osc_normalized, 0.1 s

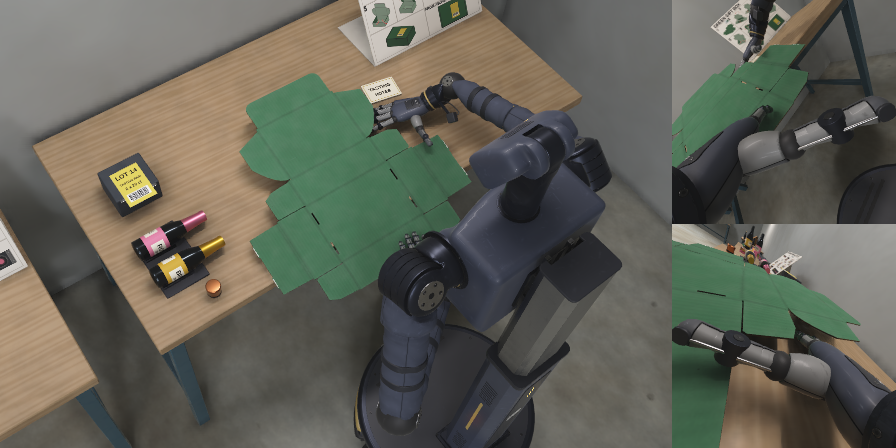R 602 -225 752, 2 30 -95, 47 84 27, 96, tips 122 1 31, 27 144 97, 5 154 102, -18 145 97, -39 125 84. L 221 -16 733, 12 -6 -99, -86 49 -14, 96, tips 122 -1 32, 27 -143 97, 4 -155 101, -18 -148 94, -39 -125 83. Base. Camera -336 769 2502, 39 -34 -86, -60 -80 4

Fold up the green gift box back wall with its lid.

[0.015, 0.053, 0.002, 0.000, 0.002, 0.019, -1.00, 0.000, 0.000, 0.000, 0.000, 0.000, 0.000, 0.000, 0.000, 0.000, 0.000, 0.000, 0.000, 0.000, 0.000, 0.000, 0.000, 0.000, 0.000, 0.000, 0.000, 0.000, -1.00, 0.000, 0.000, 0.000, 0.000, 0.000, 0.000, -0.005, -0.022, -0.032, -0.002, 0.006, 0.004, 0.000, 0.000, 0.000, 0.000, 0.000, 0.000]
